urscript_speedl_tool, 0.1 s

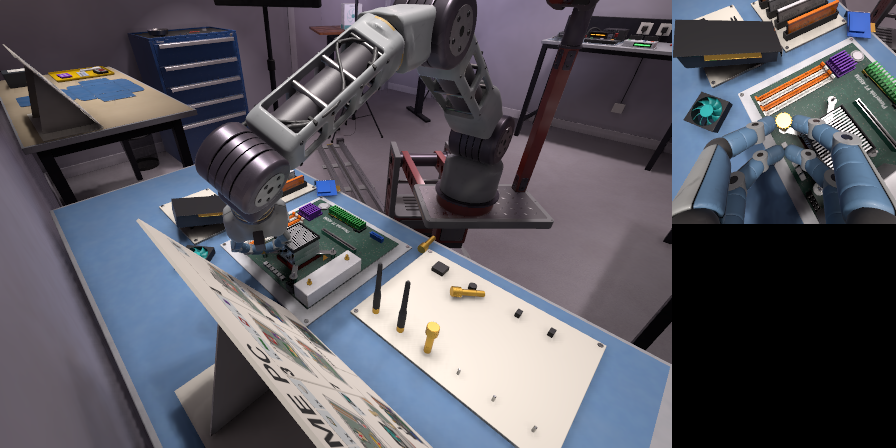R -137 372 470, -14 83 55, 97 0 25, 15, tips 18 -16 147, 18 16 147, -18 8 144, -18 -7 144. Base. Camera 439, 0 59 81, 100 1 0

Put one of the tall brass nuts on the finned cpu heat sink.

speedl(in_tool([0.015, -0.001, -0.036, 0.08, -1.41, -0.27]), a=5)
rq_move(222)
set_thumb([0.000, -0.013, 0.003])
set_index([0.000, 0.018, 0.003])
set_middle([0.000, 0.020, 0.003])
set_ring([0.000, -0.011, 0.003])
set_base([0.000, 0.000, 0.00])
